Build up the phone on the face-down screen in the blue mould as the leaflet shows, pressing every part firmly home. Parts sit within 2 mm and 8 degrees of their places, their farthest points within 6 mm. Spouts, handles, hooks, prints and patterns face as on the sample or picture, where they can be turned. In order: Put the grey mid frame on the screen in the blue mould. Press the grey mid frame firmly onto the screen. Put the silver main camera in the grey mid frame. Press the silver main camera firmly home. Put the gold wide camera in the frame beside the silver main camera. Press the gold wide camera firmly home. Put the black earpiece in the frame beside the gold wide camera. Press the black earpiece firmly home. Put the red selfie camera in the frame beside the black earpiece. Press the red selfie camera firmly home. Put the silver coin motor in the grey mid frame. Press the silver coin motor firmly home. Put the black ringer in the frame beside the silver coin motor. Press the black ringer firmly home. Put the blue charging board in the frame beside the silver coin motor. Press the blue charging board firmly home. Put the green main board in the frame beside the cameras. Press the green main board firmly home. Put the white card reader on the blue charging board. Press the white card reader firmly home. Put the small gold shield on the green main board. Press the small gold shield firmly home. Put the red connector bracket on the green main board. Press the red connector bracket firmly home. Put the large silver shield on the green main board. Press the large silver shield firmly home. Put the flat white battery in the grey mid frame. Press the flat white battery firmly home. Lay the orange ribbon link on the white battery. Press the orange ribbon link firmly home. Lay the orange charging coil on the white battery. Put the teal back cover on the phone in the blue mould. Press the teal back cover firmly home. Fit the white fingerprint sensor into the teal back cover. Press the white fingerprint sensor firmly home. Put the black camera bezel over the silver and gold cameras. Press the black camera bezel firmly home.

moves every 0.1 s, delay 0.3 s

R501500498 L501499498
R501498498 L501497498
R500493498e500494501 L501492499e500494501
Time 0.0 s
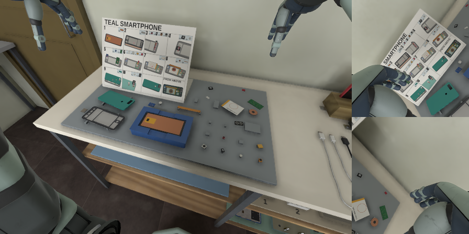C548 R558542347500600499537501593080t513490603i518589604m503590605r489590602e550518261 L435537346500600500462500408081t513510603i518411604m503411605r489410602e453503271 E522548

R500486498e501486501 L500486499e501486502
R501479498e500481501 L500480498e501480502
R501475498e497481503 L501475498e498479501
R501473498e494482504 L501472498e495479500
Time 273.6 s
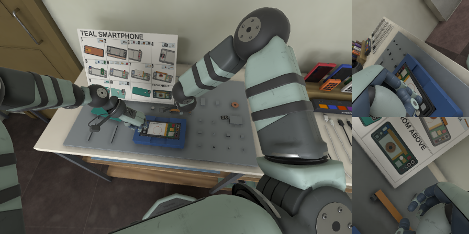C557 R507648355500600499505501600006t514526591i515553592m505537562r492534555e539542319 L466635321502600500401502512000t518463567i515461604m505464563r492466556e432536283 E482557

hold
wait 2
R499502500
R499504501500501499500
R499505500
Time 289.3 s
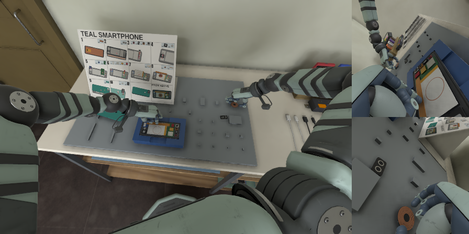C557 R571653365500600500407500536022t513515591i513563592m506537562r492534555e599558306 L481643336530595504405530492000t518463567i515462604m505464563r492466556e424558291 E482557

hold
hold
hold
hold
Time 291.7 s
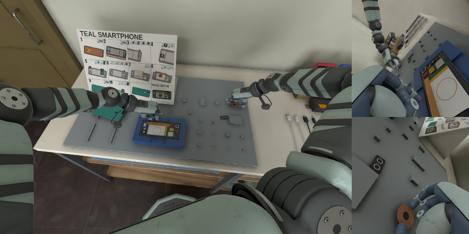C557 R571654364500600500407500536017t514518591i514559592m506537558r492534552e599558305 L481639337529596503405529492000t518463567i515459605m505464563r492466556e424555288 E482557

Rm500501499r500501499
R500499498
R500499497
R499499496
R499499497
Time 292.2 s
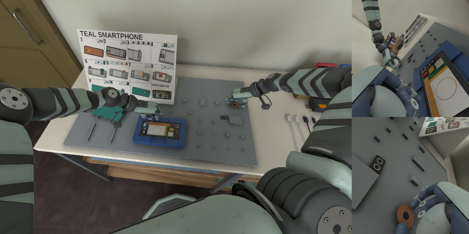C557 R571654365500600500407500536017t514518591i514559592m506537554r492534549e599558305 L481639337529596503405529492000t518463567i515460605m505464563r492466556e424555288 E482557

hold
hold
R499495498 L496493495499497501500
R498490498 L493487491498494502500
R492486495500499500500 L487485484497490503500
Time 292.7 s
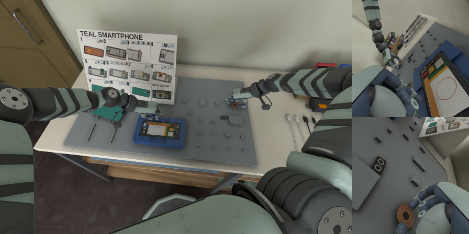C557 R571654364500600500407500536017t514518591i514559592m506538554r492535549e599558304 L481639337529596503405529492000t518463567i515460605m505464563r492466556e424555288 E482557

R483484491 L481487477497488504500
R470484486500498501500 L477489473496485506500
R460486482500497501500e496488499 L476492472496484506500
R454489480500496500500e494489501 L476495472496483507500
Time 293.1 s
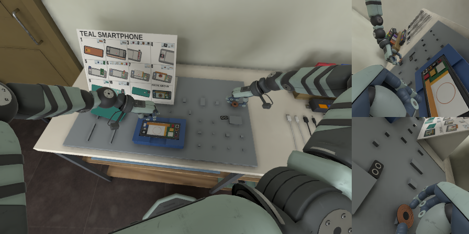C557 R570651363500600500407500536017t514518591i514559592m506538554r492535549e600555303 L479636334526596503405527485000t518463567i515460605m505464563r492466556e422547285 E482557

R451491479500496500500e490490505 L476497472497482507500
R450493478500496501500 L475499472497483507500
R450494477500496501500 L475500471497483507500
R450495477500495501500 L477502472498484506500
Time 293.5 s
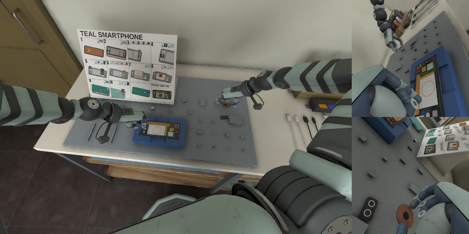C557 R557645358499600500405499532017t514518591i514559592m506538554r492535549e598549303 L469632324518598502409517463000t518463567i515460605m505464563r492466556e419533277 E482557

R449496477501495501500 L479504474499486506500
R450498477501495501500 L483507481499490504500
R450498477500495501500 L488508486500493503500
R449499478500496501500 L494505492
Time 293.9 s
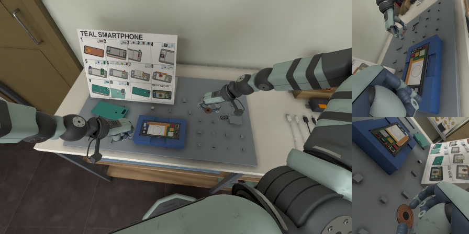C557 R533643348498600499403498525017t514519591i514559592m506538554r492535549e592545307 L457633311506600501422505438000t518463567i515460605m505464563r492466556e417525269 E482557

R450500478500496501500 L498502497
R451500478500496501500e463503516
R451501478501496500500e462503514 L500499499500500500500
R454502479501496500500
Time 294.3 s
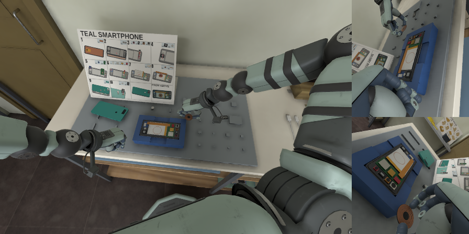C557 R511642339497600500402497518017t514519591i514559592m506538554r492535549e580543313 L452635305501600501429501429000t518463567i515460605m505464563r492466556e416524267 E482557

R460503482500497501500
R470505487
R480507490500499501500
R491504495
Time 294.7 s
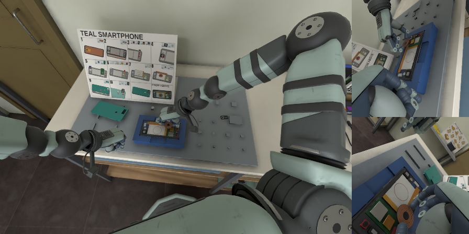C557 R490643329497600500401497512017t514519591i514559592m506538554r492535549e564543319 L452635305501600501429501429000t518463567i515460605m505464563r492466556e416524266 E482557

R498501498
hold
hold
hold
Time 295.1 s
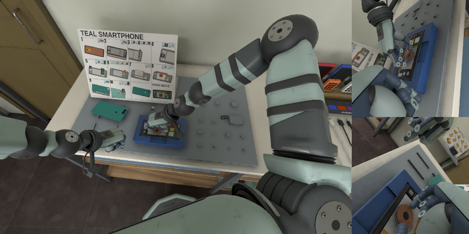C557 R481646325496600500401496511017t514519591i514559592m506538554r492535549e555546322 L452635305501600501429501429000t518463567i515460605m505464563r492466556e417524266 E482557

hold
R501499500
R502500500
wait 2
R500499499
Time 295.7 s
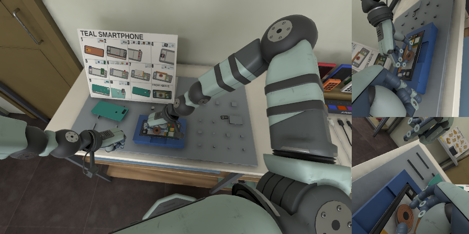C557 R481646325496600500401496511017t514519591i514559592m506538554r492535549e555546322 L452635305501600501429501429000t518463567i515460605m505464563r492466556e416524266 E482557

hold
R500499500501500500500
R501500502502500500500
hold
R500500500
R500500499
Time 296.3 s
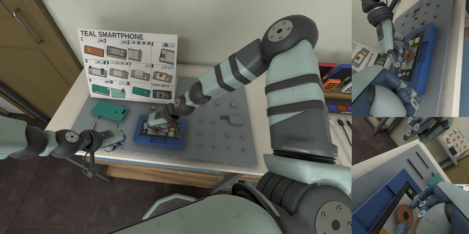C557 R481646326496600501401496511017t514519591i514559592m506538554r492535549e555546322 L452635305501600501429501429000t518463567i515460605m505464563r492466556e416524266 E482557

R500501499
R500502499
R500502499
hold
R501500499
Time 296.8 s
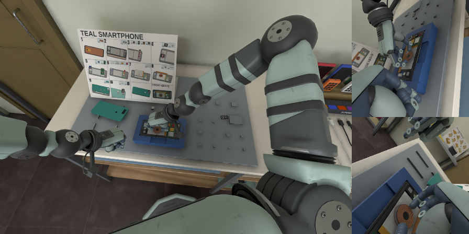C557 R481646326496600502401496511017t514519591i514559592m506538554r492535549e555546322 L452635305501600501429501429000t518463567i515460605m505464563r492466556e416524266 E482557

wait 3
Rt500502499i500497499
Rt500499500i500499500
Ri500501500
hold
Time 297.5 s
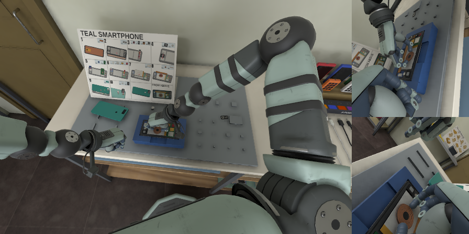C557 R481647326496600502401496511017t514519591i514559592m506538554r492535549e555547322 L452635305501600501429501429000t518463567i515460605m505464563r492466556e416524266 E482557

Rt500499500i500502500
Rt500498500i500504500m500499503r500499503
Rm500499506r500499504
Rm500499506r500499505
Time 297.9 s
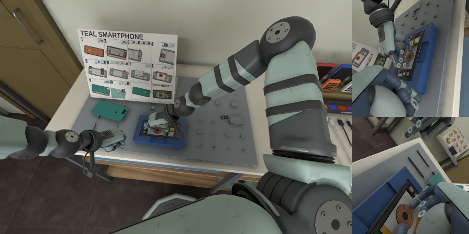C557 R481647326496600502401496511018t514518591i514559592m506538554r492535549e555547322 L452635305501600501429501429000t518463567i515460605m505464563r492466556e416524266 E482557

Rm500500505
Rr500500502
Ri500499500
hold
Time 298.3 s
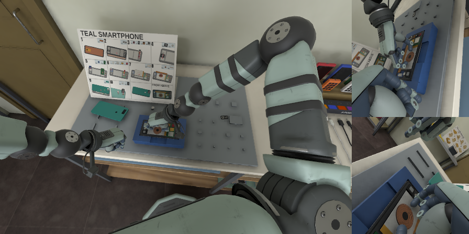C557 R481647326496600502401496511021t514516591i514563592m506536559r492534553e555547322 L452635305501600501429501429000t518463567i515460605m505464563r492466556e416524266 E482557

hold
R500496499 L497496506500499500500
R501492499 L492493513499497500500
R504487499 L487493523499495500500
R508483500500500499500r500500501 L481496532499493500500
